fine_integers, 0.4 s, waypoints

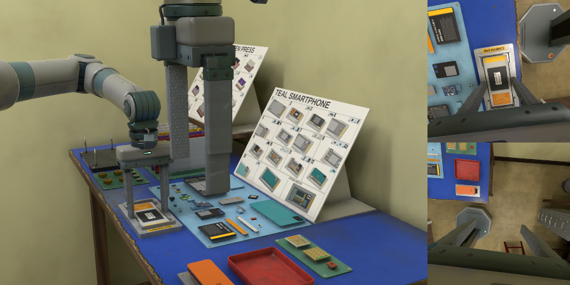R 389 -349 1118, 0 0 -100, 0 -100 0, 128. L 452 242 824, 0 -1 -100, -100 -8 0, 74. Base. Camera 219 -871 1285, 33 91 -25, 94 -35 -2
38872,-34937,111812,-31396,0,26,12800,45198,24237,82409,23018,-21317,80,7393,0,0,0

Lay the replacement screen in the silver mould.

38877,-34945,111810,-31387,-1,31,12800,46885,25393,84583,23018,-21326,95,7390,4,-12,-4
